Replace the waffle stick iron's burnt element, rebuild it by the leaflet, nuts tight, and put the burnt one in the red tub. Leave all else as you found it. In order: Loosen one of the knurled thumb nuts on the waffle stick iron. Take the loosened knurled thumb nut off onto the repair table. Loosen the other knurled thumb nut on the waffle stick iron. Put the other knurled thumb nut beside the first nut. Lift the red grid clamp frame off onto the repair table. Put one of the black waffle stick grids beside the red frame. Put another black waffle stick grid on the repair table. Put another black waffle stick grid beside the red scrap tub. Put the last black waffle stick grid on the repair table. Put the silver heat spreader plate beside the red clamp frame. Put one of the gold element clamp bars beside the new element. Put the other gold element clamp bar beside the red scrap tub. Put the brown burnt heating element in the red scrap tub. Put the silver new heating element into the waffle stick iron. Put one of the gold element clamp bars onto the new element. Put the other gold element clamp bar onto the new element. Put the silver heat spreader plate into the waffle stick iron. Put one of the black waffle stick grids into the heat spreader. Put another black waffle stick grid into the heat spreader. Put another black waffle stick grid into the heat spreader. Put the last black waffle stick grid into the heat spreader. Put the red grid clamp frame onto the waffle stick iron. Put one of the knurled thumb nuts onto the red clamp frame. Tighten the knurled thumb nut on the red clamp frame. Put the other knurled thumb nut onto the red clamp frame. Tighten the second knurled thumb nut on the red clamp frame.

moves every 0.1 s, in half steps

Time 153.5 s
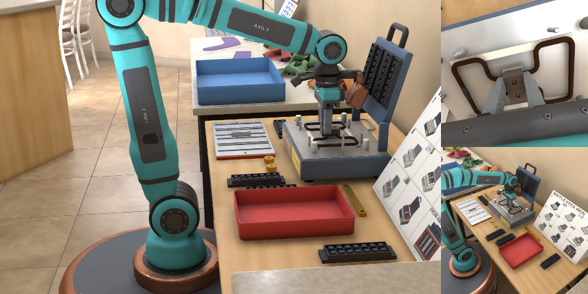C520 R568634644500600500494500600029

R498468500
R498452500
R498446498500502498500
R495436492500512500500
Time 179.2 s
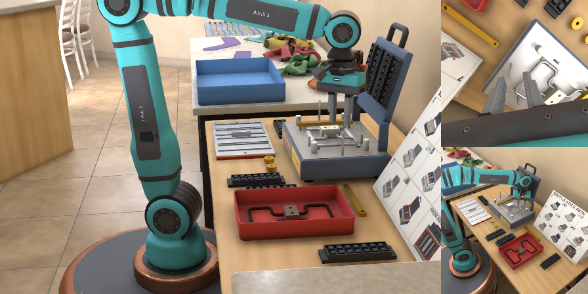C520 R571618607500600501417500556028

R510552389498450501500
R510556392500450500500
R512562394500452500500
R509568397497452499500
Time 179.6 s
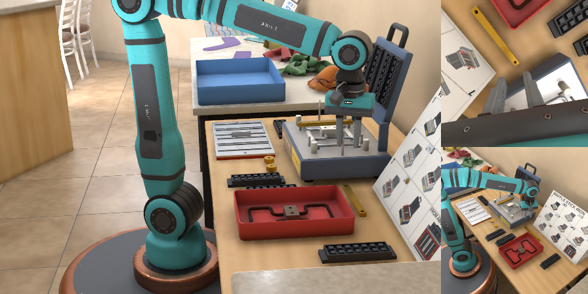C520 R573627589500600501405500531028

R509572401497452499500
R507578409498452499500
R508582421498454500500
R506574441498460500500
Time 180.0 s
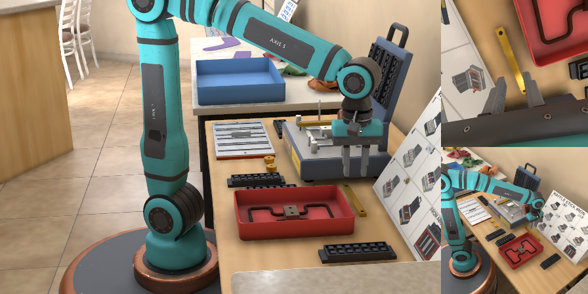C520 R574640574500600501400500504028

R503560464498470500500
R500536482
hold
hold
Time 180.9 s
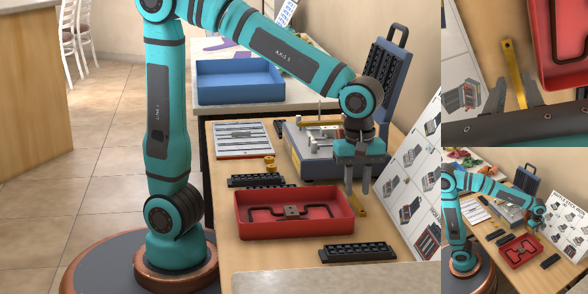C520 R575649571500600500400500494028

R498538502
R498534502
R498526502
R498516500
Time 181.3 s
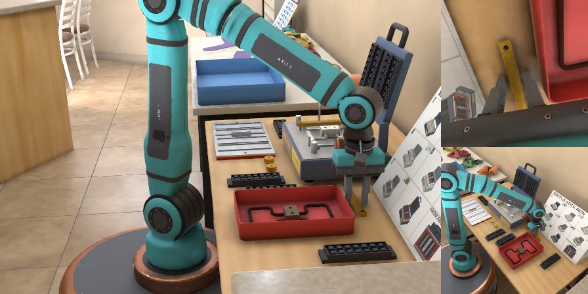C520 R575655571500600500400500494028

hold
hold
R498498502500500500472
hold
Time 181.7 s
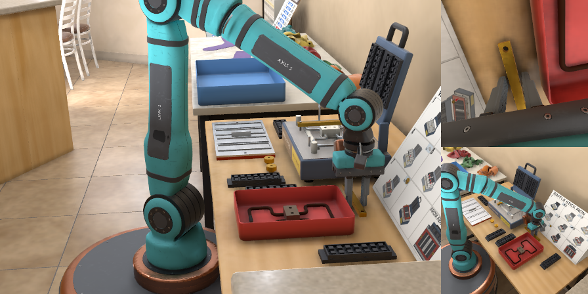C520 R575655571500600500400500494016

hold
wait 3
R500478502500508500500
R500456504500518500500
R497422512500536500500
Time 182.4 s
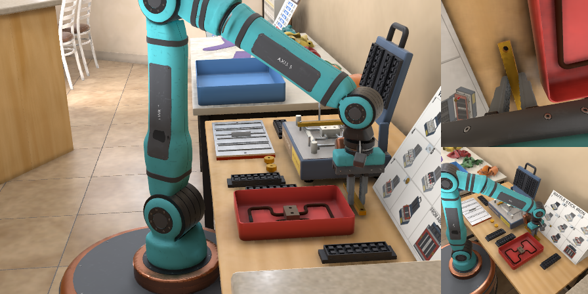C520 R575653571500600500400500498015

R495396522500552500500
R493382538500564500500
R492378553500570500500
R488388572500570500500
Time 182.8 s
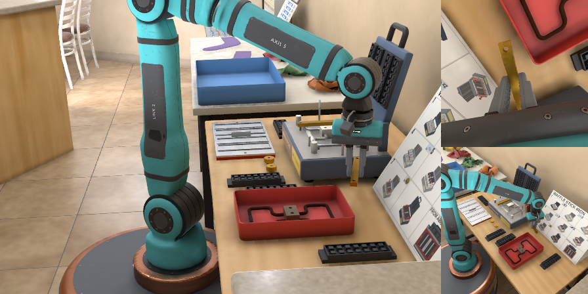C520 R574636576500600500405500530015

R487398586500570500500
R485416600502570499500
R483430610502572499500
R481448620502572499500
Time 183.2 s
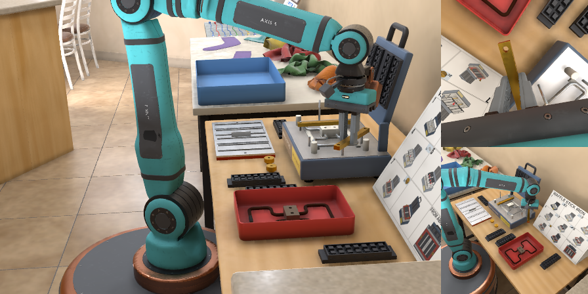C520 R572621591500600500424500565015

R480466626502572499500
R479488631501572499500
R479508630503572500500
R481532620503570499500
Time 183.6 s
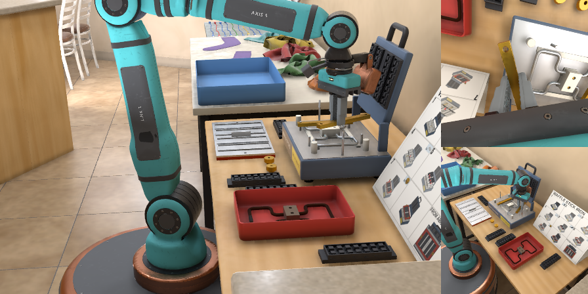C520 R569617612500600499457501590015

R484550605503566499500
R488556576502554501500
R492550548502540500500
R496534522
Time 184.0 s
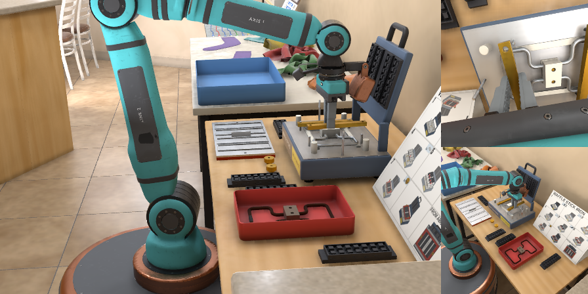C520 R567626626500600500489500599015

R497518508500510498500
hold
hold
hold
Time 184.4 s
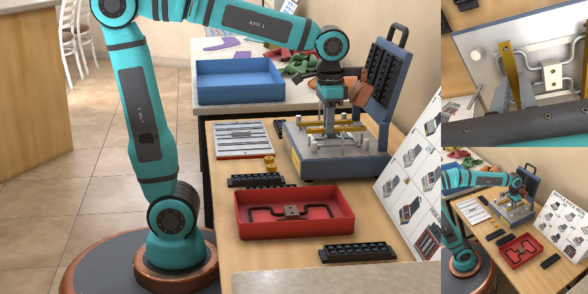C520 R567628627500600500494500600015

R498504500
R498514500
R498520500
R498522500
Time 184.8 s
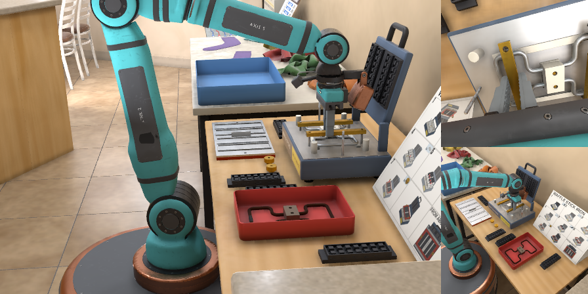C520 R567631627500600500494500600015

R498522500
R498518500
R498512500
hold
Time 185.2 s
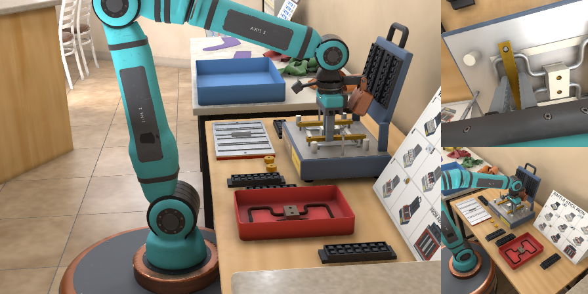C520 R567634627500600500494500600015

hold
hold
R498500500500500500513
hold
hold
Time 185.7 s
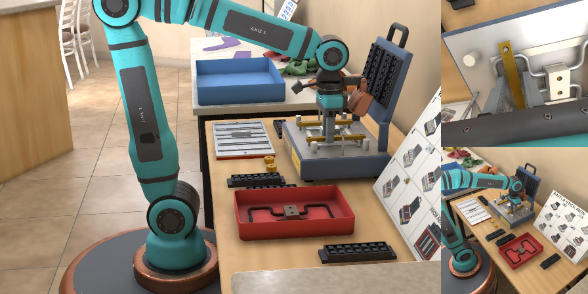C520 R567635627500600500494500600028

hold
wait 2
R498484500
R498466502
R490436503
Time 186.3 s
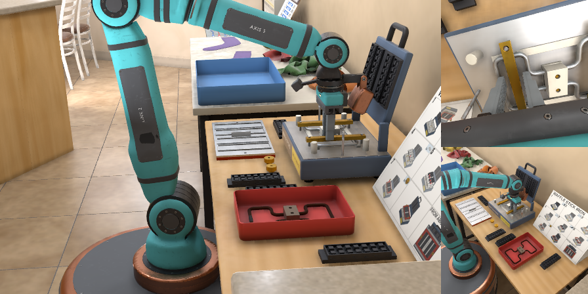C520 R567632627500600500494500600028

R477416511500500500490
R448416531
R418432553
R397462576
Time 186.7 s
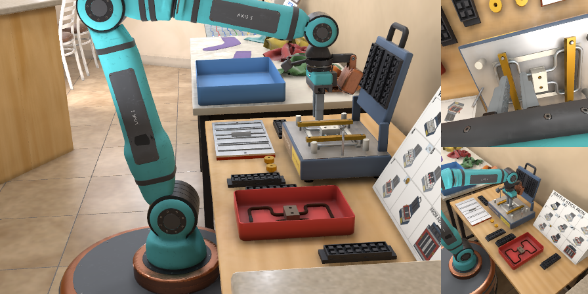C520 R560620631500600500494500600018

R390488589
R392512597
R395526600
R397534602
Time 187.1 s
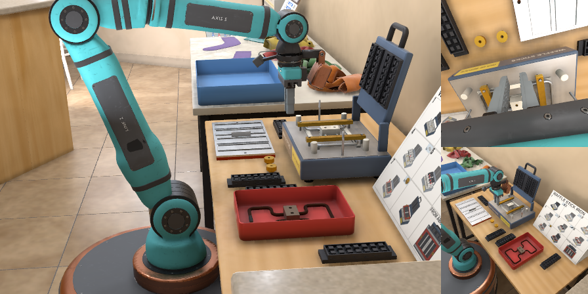C520 R541621648500600499494501600018

R401538604
R405540604
R411542603
R415544601
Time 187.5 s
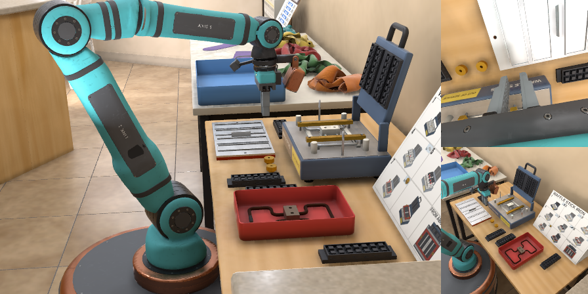C520 R526627665500600499494501600018

R419546601
R421550601
R423552601
R432552590
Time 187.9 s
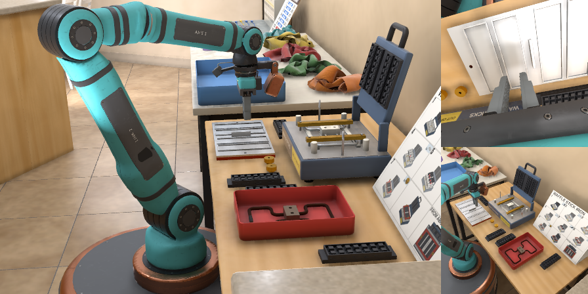C520 R513635681501600499494501600018

R447546571
R465536546
R482520525
hold
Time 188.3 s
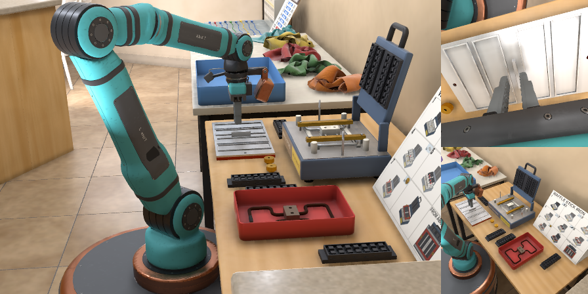C520 R507641689500600499494501600018

R498502504
hold
hold
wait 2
R498516502
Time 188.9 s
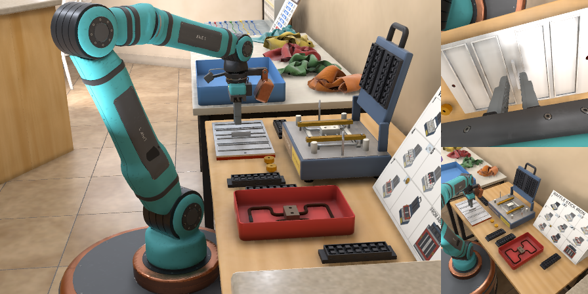C520 R507641689500600500494500600018

R498530502
R498544502
R500544502
R500538502
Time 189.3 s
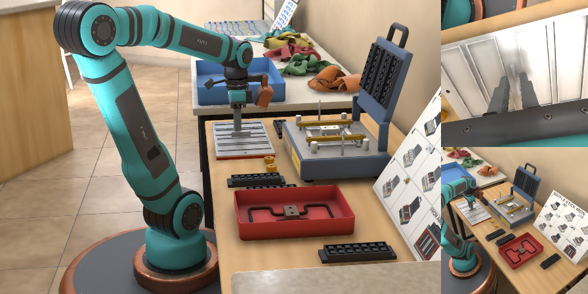C520 R507647689500600500494500600018

R500530502
hold
R498508502
hold
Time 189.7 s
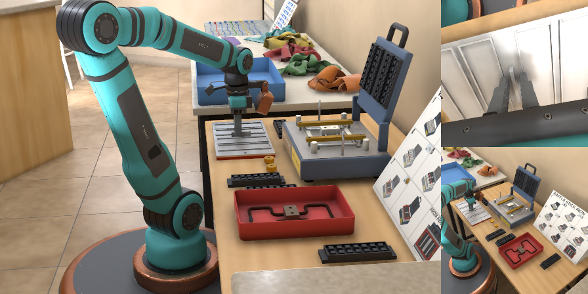C520 R507651689500600500494500600018

R498500500500500500482
hold
hold
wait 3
R500476498
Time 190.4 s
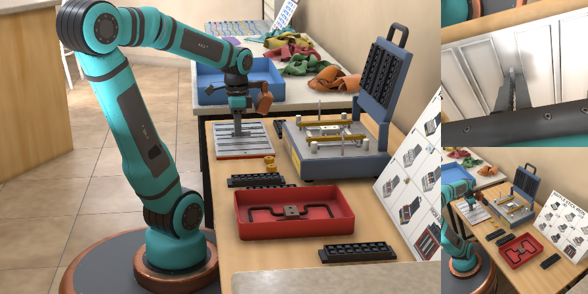C520 R507651689500600500494500600006

R504452494
R517416479
R534390462
R554384443
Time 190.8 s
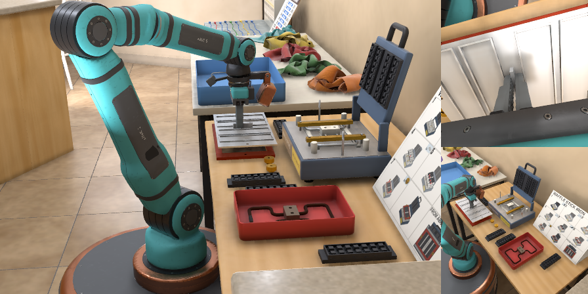C520 R510641687499600500494500600006

R569392430500500498500
R583408421
R592420418
R600430416
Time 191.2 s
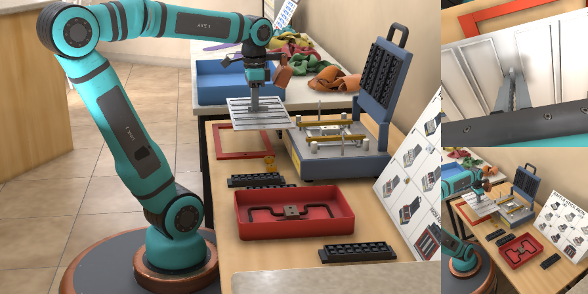C520 R522626674499600501493499600006

R606436417
R612444417
R616450417
R620458420
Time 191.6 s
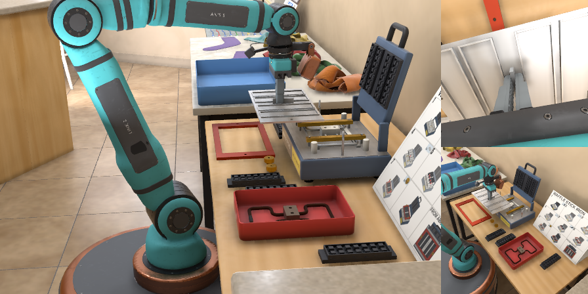C520 R540617661499600501493499600006

R621466422
R623478426
R617490429
R594508446
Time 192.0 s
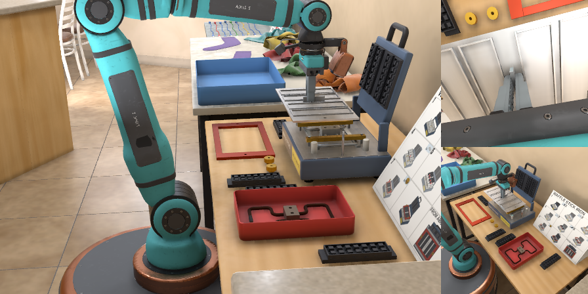C520 R558613650499600501493499600006

R562518464
R533516482
hold
hold
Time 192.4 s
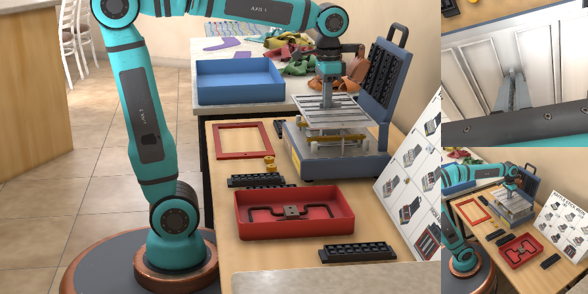C520 R568616644500600500494500600006

hold
R498494500
hold
R498500500
R498508498
R498516498
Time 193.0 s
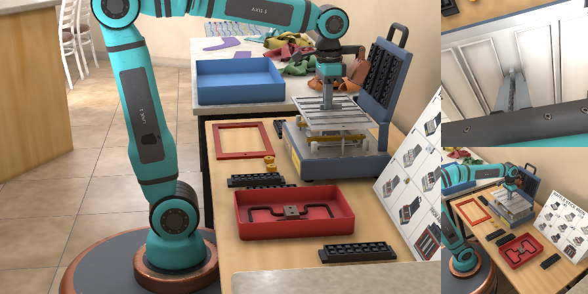C520 R568618644500600500494500600006

R498520498
R498522500
R498522500
R498522500
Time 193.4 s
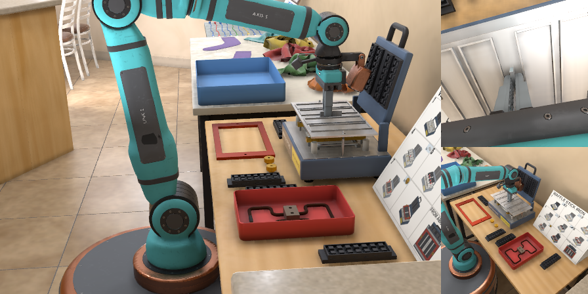C520 R568623644500600500494500600006

R498522500
R498520500
R498520500
R496516500
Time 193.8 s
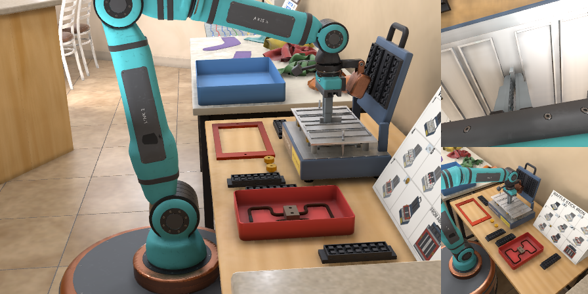C520 R568627644500600500494500600006

hold
hold
hold
R500500500500500500512
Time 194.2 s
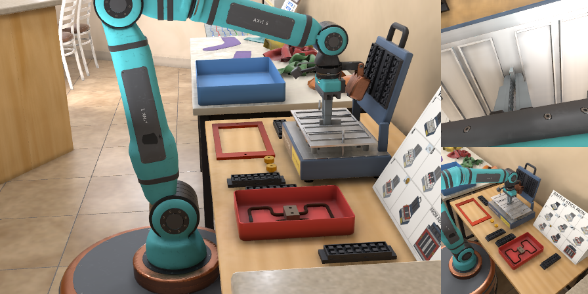C520 R568628644500600500494500600008

hold
hold
hold
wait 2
R498484502500494498500
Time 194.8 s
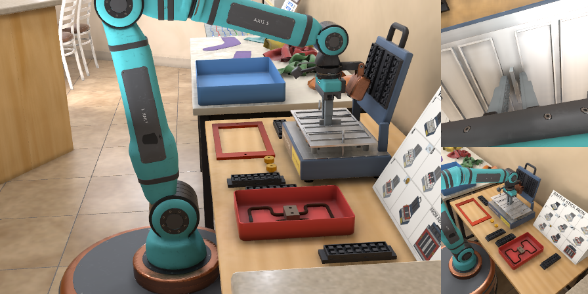C520 R568628643500600500494500600018

R496464506500486498531
R488440527500468498500
R477428552500452500500
R464438584500438500500
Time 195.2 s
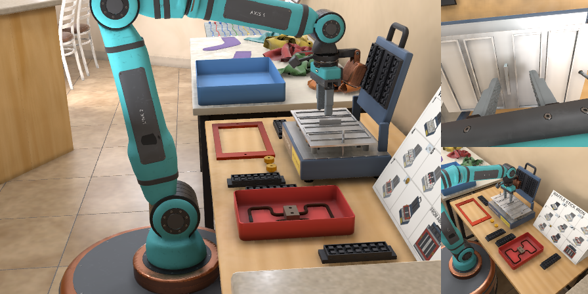C520 R566619649500600500475500597049

R455460607500432500500
R450488623500428500500
R448506628500428500500
R448520627502428501500
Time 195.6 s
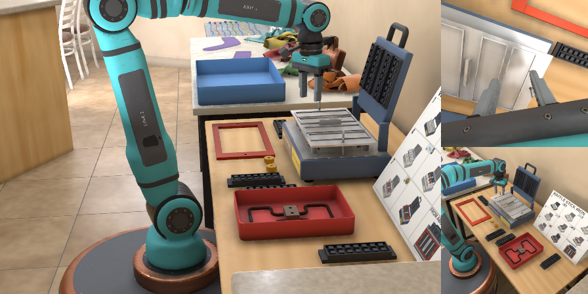C520 R559617668501600499439501579049

R449530625502428501500
R450542623502426501500
R450550622501426501500
R453560616501426502500
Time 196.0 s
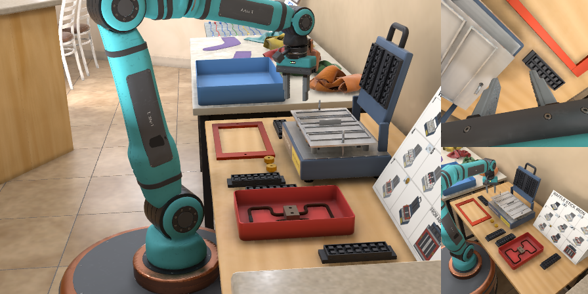C520 R551624688501600499412501547049

R454570609501428502500
R461586596501428502500
R468594579503432501500
R477588553502444501500
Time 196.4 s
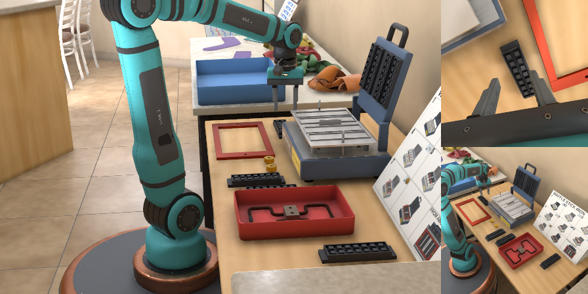C520 R545636703500600499401501513049

R486570530502460502500
R493542512502476500500
hold
R498504500
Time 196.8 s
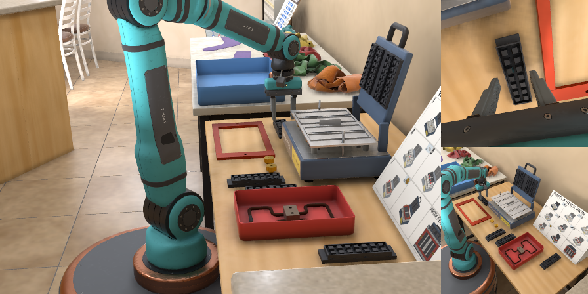C520 R544645707500600500400500494049

hold
hold
hold
R498514500
R496528500
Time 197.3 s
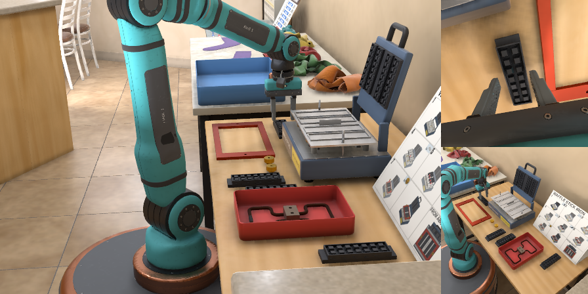C520 R544646706500600500400500494049

R496538500
R498538500
R498532498
R498526498
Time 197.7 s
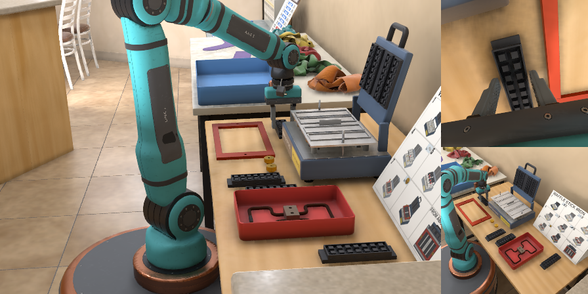C520 R544652706500600500400500494049

R498516498
hold
hold
R498498500500500500460
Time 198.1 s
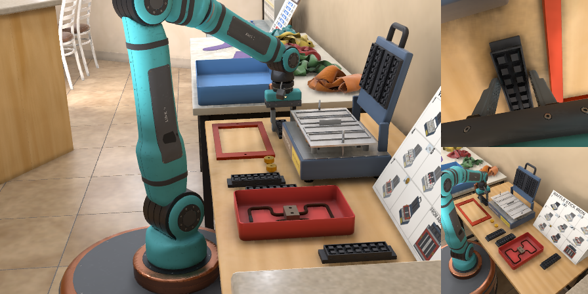C520 R544654706500600500400500494049

R498496500500500500460
R498496500500500500460
R498496500500500500490
R498496500500500500490
R498496500500500500490
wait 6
R498496498
hold
hold
R498472498500510500500
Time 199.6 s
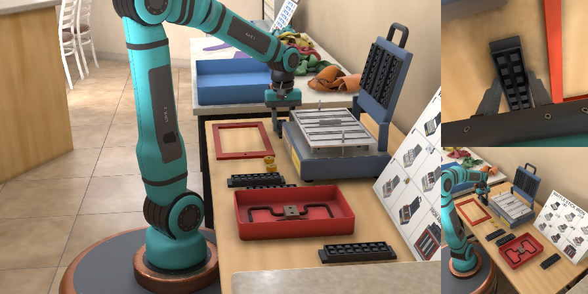C520 R544654706500600500400500494042

R498446496500524500500
R502408490500544500500
R508382480500562500500
R516366469500574500500
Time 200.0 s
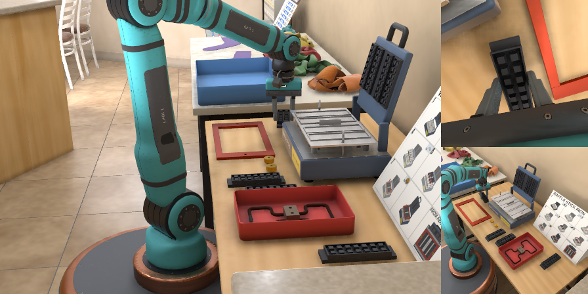C520 R545642705500600500401500514042

R524362456500578498500
R530370442499580498500
R539378429499580498500
R547394414500580500500
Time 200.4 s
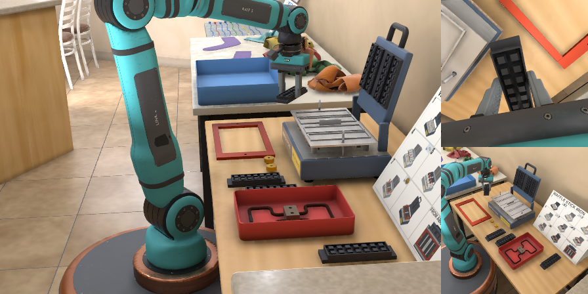C520 R549621697500600500418500557042

R556410401500580500500
R563442389500580500500
R565476384499580499500
R558526394498580499500
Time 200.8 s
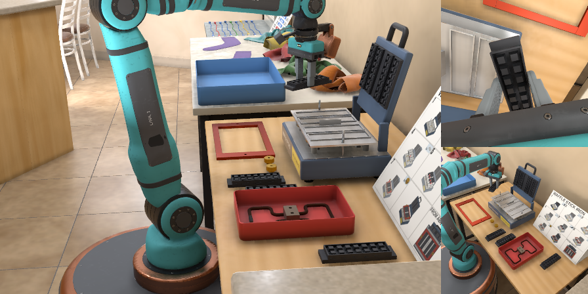C520 R559610680500600501452499588042

R548564413498576499500
R532580442498562499500
R518572468498546499500
R505546487498526500500
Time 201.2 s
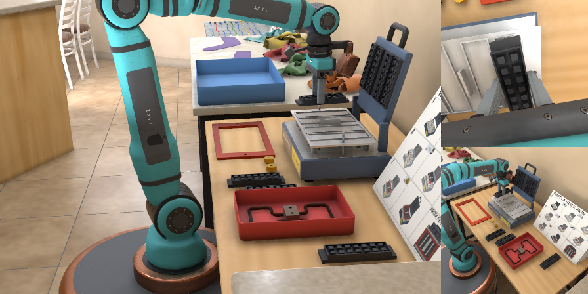C520 R566620668500600501488499599042

hold
hold
hold
hold
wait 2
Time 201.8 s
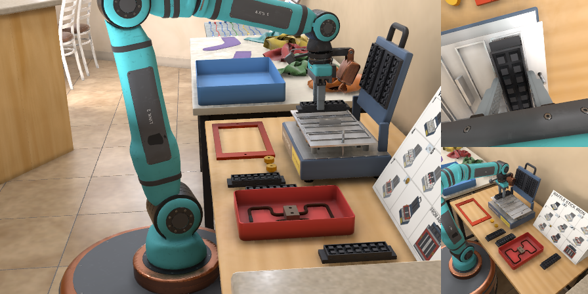C520 R566624668500600500493500600042

R500498500
hold
hold
R498498500
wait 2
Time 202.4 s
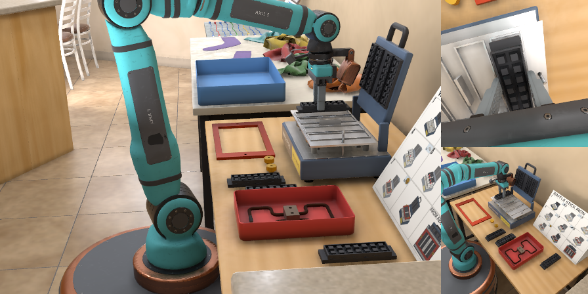C520 R566624668500600500493500600042

R496504502500502498500
R496512502
R496520502
R498520500500500500500
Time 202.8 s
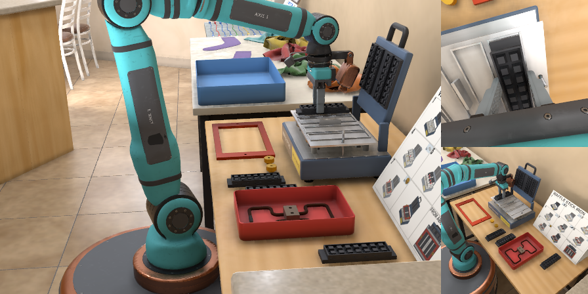C520 R566627668500600500494500600042

R498514500
hold
hold
R498500500500500500510
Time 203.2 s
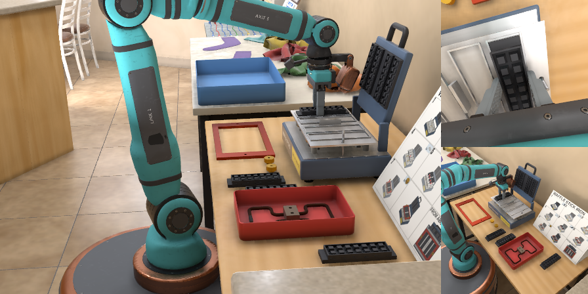C520 R566628668500600500494500600042

R498500500500500500507
hold
hold
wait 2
R498484500
